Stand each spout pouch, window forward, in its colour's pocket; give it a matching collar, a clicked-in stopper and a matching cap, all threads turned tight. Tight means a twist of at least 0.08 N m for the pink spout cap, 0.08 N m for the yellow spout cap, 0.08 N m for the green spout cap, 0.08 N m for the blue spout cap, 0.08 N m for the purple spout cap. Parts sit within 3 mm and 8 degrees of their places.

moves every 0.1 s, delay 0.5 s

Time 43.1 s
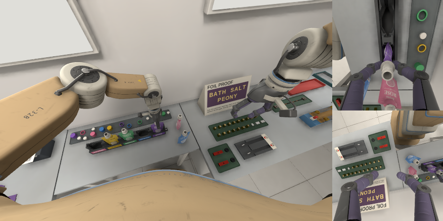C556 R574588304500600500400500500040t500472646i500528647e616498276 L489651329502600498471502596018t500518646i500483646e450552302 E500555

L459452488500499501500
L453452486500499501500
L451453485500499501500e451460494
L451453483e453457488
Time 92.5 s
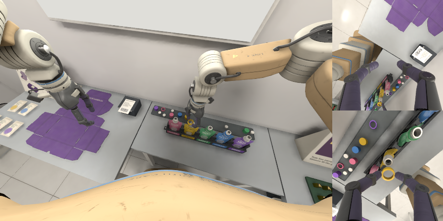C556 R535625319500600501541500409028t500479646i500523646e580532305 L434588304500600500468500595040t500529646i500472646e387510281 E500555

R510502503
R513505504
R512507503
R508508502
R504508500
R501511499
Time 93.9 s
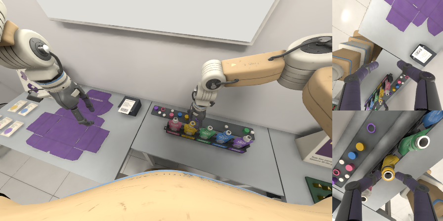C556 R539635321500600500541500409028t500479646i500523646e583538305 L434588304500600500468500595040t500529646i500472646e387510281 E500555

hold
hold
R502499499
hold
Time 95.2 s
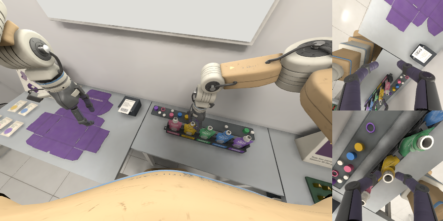C556 R539636321500600500541500409028t500479646i500524646e583539305 L434588304500600500468500595040t500529646i500472646e387510281 E500555

R523503524
R530518532
R530527533500501501500
R528534533
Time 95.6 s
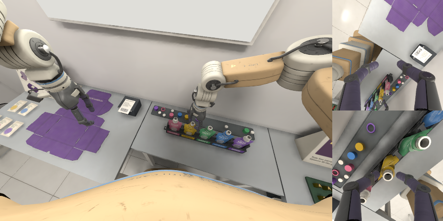C556 R540633321500600500541500409036t500474646i500527646e583538305 L434588304500600500468500595040t500529646i500472646e387510281 E500555

R525537531
R519538526
R514535521
R510530516
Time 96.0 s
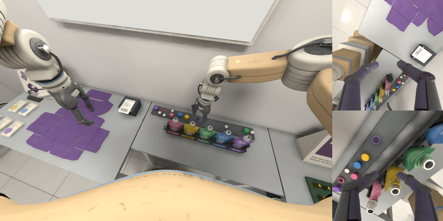C556 R548636332500600500541500409039t500472646i500528646e586537305 L434588304500600500468500595040t500529646i500472646e387510281 E500555

R505522510
R502511504
hold
R501499498500500500500
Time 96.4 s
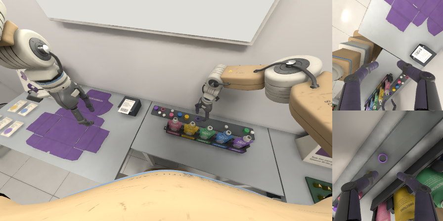C556 R557651344500600499540499408039t500472646i500528646e581548305 L434588304500600500468500595040t500529646i500472646e387510281 E500555

hold
hold
R500504498
R500509498501500500500
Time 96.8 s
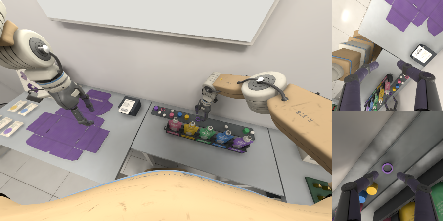C556 R559659348500600500540500409039t500472646i500528646e572558303 L434588304500600500468500595040t500529646i500472646e387510281 E500555

R500513497
R501515497501500499500
R501513497
R500509498
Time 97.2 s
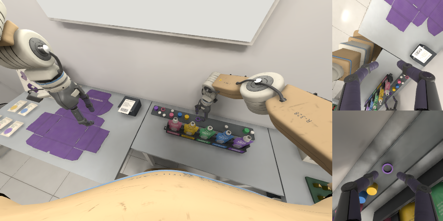C556 R559660348500600499540499409039t500472646i500528646e571559303 L434588304500600500468500595040t500529646i500472646e387510281 E500555

R501504498
R500502497
hold
Rt500499500
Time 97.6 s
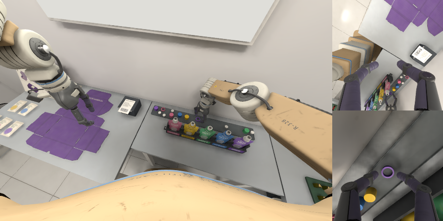C556 R559667348500600500541500409039t500472646i500528646e565567299 L434588304500600500468500595040t500529646i500472646e387510281 E500555

hold
hold
Rt500504500i500496500
hold
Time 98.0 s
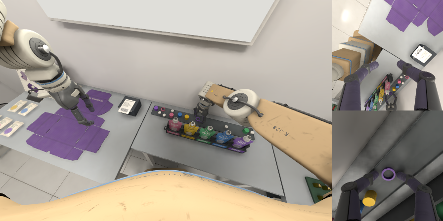C556 R559668349501600500541500409039t500472646i500528646e563569298 L434588304500600500468500595040t500529646i500472646e387510281 E500555

hold
Rt500505500i500496500
hold
Rt500505500i500496500
Rt500505500i500496501
Rt500505500
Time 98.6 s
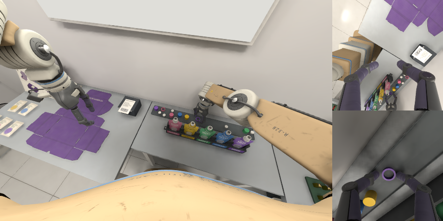C556 R559668349500600500541500409035t500474646i500526646e563569298 L434588304500600500468500595040t500529646i500472646e387510281 E500555

Rt500501500i500499500
Rt500501499i500498499
R502499495
R503492494t500502499e505494504
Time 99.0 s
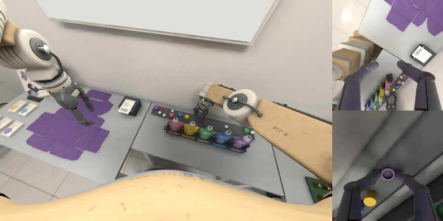C556 R559668349500600501541501409029t500477646i500523646e563569298 L434588304500600500468500595040t500529646i500472646e387510281 E500555

R506484492
R511476488
R516470484
R521467480
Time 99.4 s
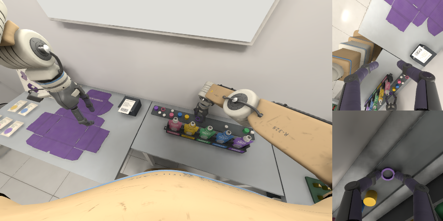C556 R559668349500600501541500409028t500478646i500522646e563569298 L434588304500600500468500595040t500529646i500472646e387510281 E500555

R528464473
R535462466
R538463463
R540463460
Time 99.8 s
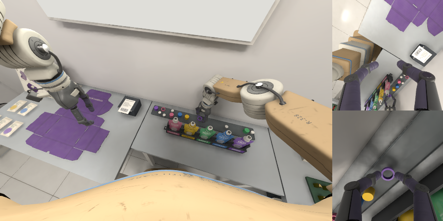C556 R561662346501600501540500409028t500478646i500522646e572563301 L434588304500600500468500595040t500529646i500472646e387510281 E500555

R540465459
R540468459
R539470457e541477465
R537472455e537477462
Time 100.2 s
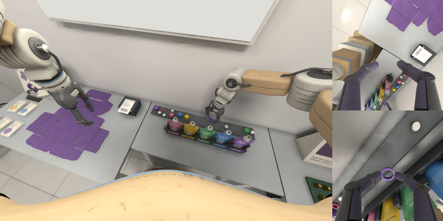C556 R575645334501600502541501409028t500478646i500523646e605549298 L434588304500600500468500595040t500529646i500472646e386510281 E500555

R532477456e530481462
R527483458e525487464
R516492466e515494475
R507496474
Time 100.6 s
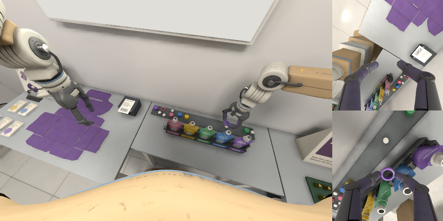C556 R589633321500600502541502409028t500478646i500523646e621543288 L434588304500600500468500595040t500529646i500472646e386510281 E500555

R502499486
hold
hold
hold
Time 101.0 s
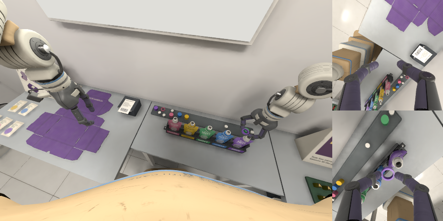C556 R602625303500600501541501409028t500478646i500523646e637535269 L434588304500600500468500595040t500529646i500472646e386510282 E500555

hold
hold
R498498499
hold
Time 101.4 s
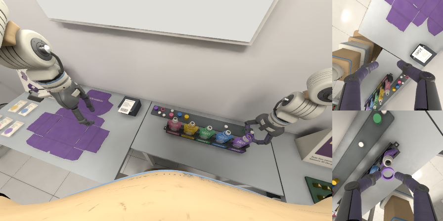C556 R602625300500600500541500409028t500478646i500523646e638535267 L434588304500600500468500595040t500529646i500472646e386510281 E500555

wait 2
R505501501
R510504503
R511506503
R508507502
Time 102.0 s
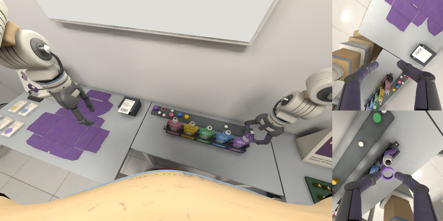C556 R602625300500600500541500409028t500478646i500523646e638535267 L434588304500600500468500595040t500529646i500472646e386510281 E500555

R504508501
R501509500
R499513499
R499516499
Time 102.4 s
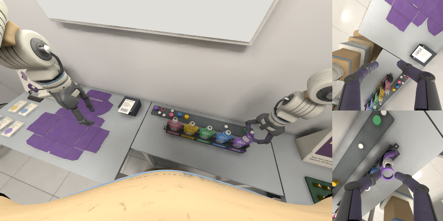C556 R605627301500600500541500409028t500478646i500523646e638535266 L434588304500600500468500595040t500529646i500472646e386510281 E500555

R500514499
R500508499
R499503499
hold
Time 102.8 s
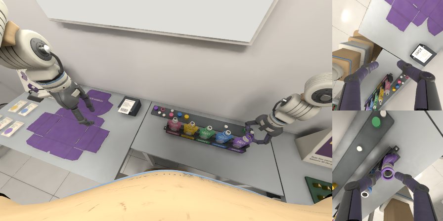C556 R606631302500600500541500409028t500478646i500523646e638537266 L434588304500600500468500595040t500529646i500472646e386510281 E500555

hold
hold
Rt500501500
R500499499500499500500i500499500
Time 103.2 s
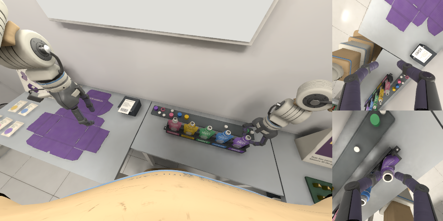C556 R606636302500600500541500409028t500478646i500523646e637540268 L434588304500600500468500595040t500529646i500472646e386510281 E500555

Rt500499500i500501500
R499496498500500500500t500497500i500504500
R499486498t500496500i500504500
R500476502t500496500
R501474516t500497500
R501481531t500498500
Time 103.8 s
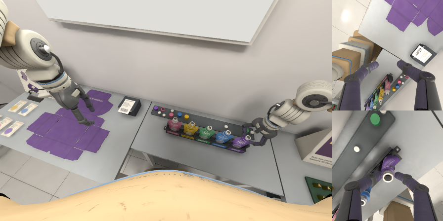C556 R606636302500600500541500409028t500478646i500523646e637540268 L434588304500600500468500595040t500529646i500472646e386510281 E500555

R498502542i500501500
R495524546t500499500
R493540544e467517542
R493545538501500500500
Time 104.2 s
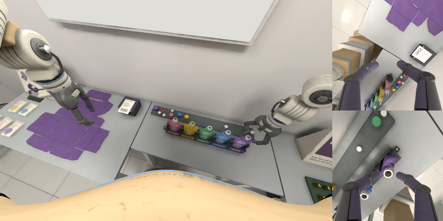C556 R607629304500600500541500409036t500474646i500526646e638537268 L434588304500600500468500595040t500529646i500472646e386510282 E500555

R493547530
R494544522
R496537514
R498527507
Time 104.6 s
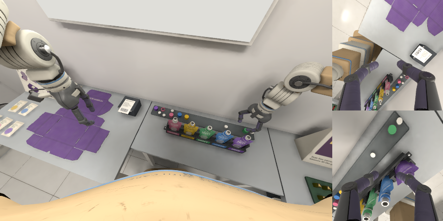C556 R605636322500600499541499409038t500472646i500527646e628540281 L434588304500600500468500595040t500529646i500472646e386510281 E500555

R499515501
hold
R500499499
hold
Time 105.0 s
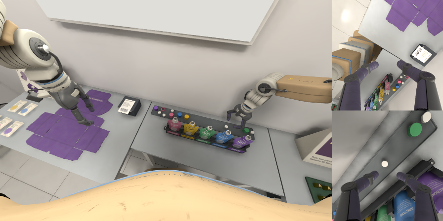C556 R603653332500600499541499409039t500472646i500527646e618548290 L434588304500600500468500595040t500529646i500472646e386510281 E500555

hold
R500503499t500504500i500496500
R500509499t500502500i500497500
R500514499t500503500i500497500
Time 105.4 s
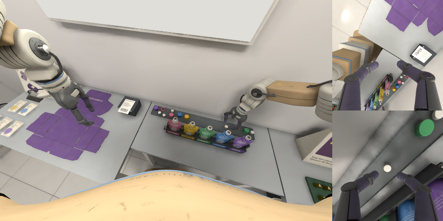C556 R603658333500600500541500409039t500472646i500527646e614553292 L434588304500600500468500595040t500529646i500472646e386510281 E500555

R500515499t500502500i500497500
R500513500t500501500i500501500
R500510499t500502500i500497500
R500505499501501500500t500500501i500500501
R500502498t500500501
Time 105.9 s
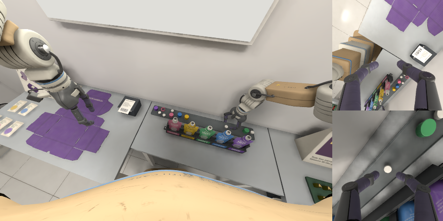C556 R603660333500600500541500409034t500474646i500525646e613555292 L434588304500600500468500595040t500529646i500472646e386510281 E500555

Rt500499500i500501500
R500499499
hold
hold
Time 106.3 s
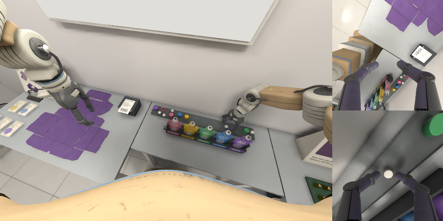C556 R603667333500600500541500409030t500476646i500523646e609559292 L434588304500600500468500595040t500529646i500472646e386510281 E500555

Rt500505500i500495500
hold
Rt500505500
Rt500505500i500495500
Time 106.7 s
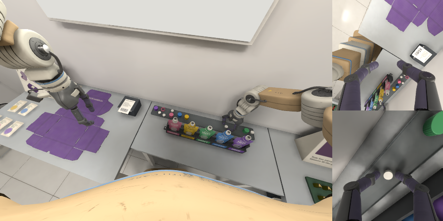C556 R603667334500600500540500408031t500476646i500524647e609560292 L434588304500600500468500595040t500529646i500472646e386510281 E500555

Rt500505500i500495500
Rt500505500
Rt500501499i500498499
Rt500502498i500496498
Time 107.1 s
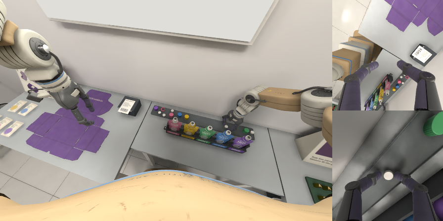C556 R603667334500600500540500408024t500480646i500520646e609560292 L434588304500600500468500595040t500529646i500472646e386510281 E500555

R499497498t500504498i500494498
R499489498
R498479497
R493466492
R487456487
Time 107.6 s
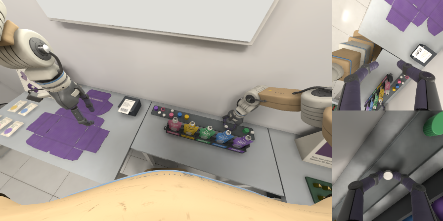C556 R603667334500600500540501408018t500483647i500518647e609560292 L434588304500600500468500595040t500529646i500472646e386510281 E500555

R480448481
R475445475
R472445471e512469494
R471449468
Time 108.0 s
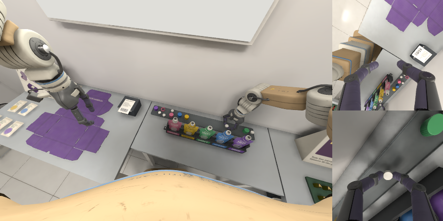C556 R603663333500600501540501408017t500484646i500517647e612557292 L434588304500600500468500595040t500529646i500472646e386510281 E500555

R472456466
R475465466e499477499
R480480469e498484501
R485491474e497491502
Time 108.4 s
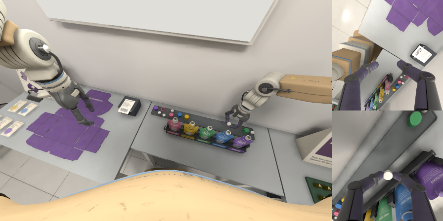C556 R595644327500600502540502408017t500484646i500517647e621545288 L434588304500600500468500595040t500529646i500472646e386510281 E500555

R492498483
hold
hold
hold
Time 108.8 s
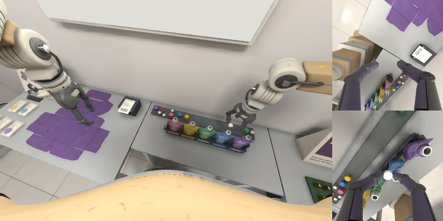C556 R585627314500600502540502408017t500484646i500517647e624535285 L434588304500600500468500595040t500529646i500472646e386510281 E500555

R503501500
R507504502
R507506502
R506508501
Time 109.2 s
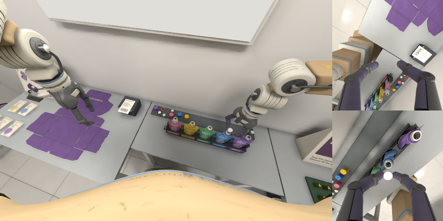C556 R581624307500600501540501408017t500484646i500517647e624532285 L434588304500600500468500595040t500529646i500472646e386510281 E500555

R503508500
R501509499
R499509499
R499509499
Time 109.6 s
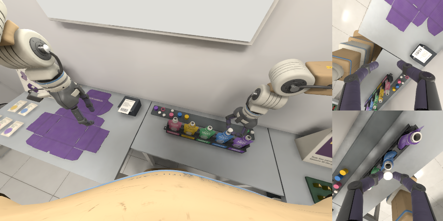C556 R582625308500600501540501408017t500484646i500517647e625533285 L434588304500600500468500595040t500529646i500472646e387510281 E500555

R500505499
hold
hold
Rt500502500i500497499
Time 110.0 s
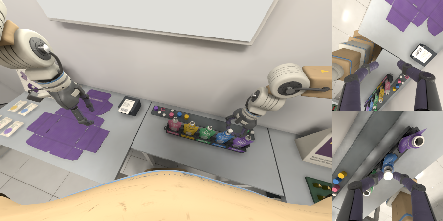C556 R584629308500600500540500408017t500484646i500517647e625535285 L434588304500600500468500595040t500529646i500472646e386510281 E500555

Rt500501500i500499500
Rt500498500i500502500
R499498499499500500500t500497500i500503500
R499494499i500503500
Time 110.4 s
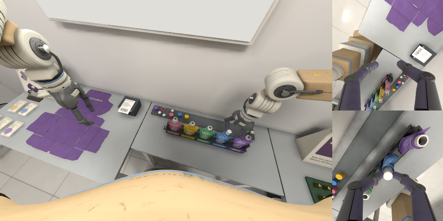C556 R584632309500600500540501408017t500484646i500517647e625537285 L434588304500600500468500595040t500529646i500472646e386510281 E500555

R499490499
R500489499t500498500i500501500
R500491499
hold
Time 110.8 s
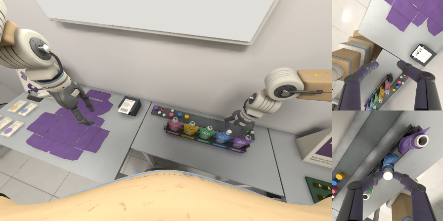C556 R584632309500600500540500408019t500482646i500518647e625537285 L434588304500600500468500595040t500529646i500472646e386510281 E500555

hold
hold
R500498498t500505500i500495500
hold
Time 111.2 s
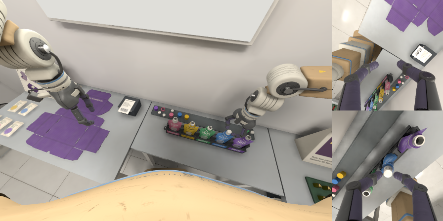C556 R584629309500600500540500408024t500480646i500520647e625535285 L434588304500600500468500595040t500529646i500472646e386510281 E500555

Rt500505500i500495500
R499499499t500505500i500495500
R499500499t500505500i500495500
Rt500505500i500495500
R500500499t500505500i500495500
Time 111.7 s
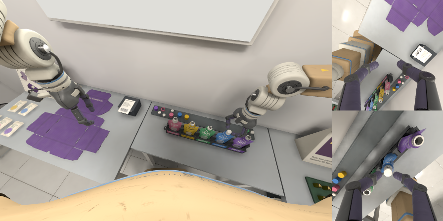C556 R584628308500600500540500408021t500481646i500519647e625534285 L434588304500600500468500595040t500529646i500472646e386510281 E500555

R500501499t500505500i500495500
R500504499t500505500i500495500
R500507499t500501500i500495500
R500510499t500500499
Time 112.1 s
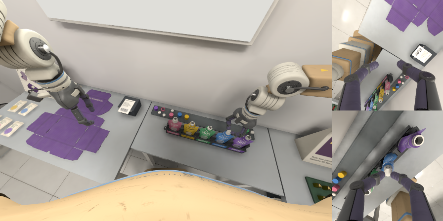C556 R583628308500600499540500408008t500488646i500512647e625535285 L434588304500600500468500595040t500529646i500472646e386510281 E500555

R500512499t500503498i500498499
R500513499t500520490i500476487
Rt500535478i500458469
R501509499t500541468i500450452
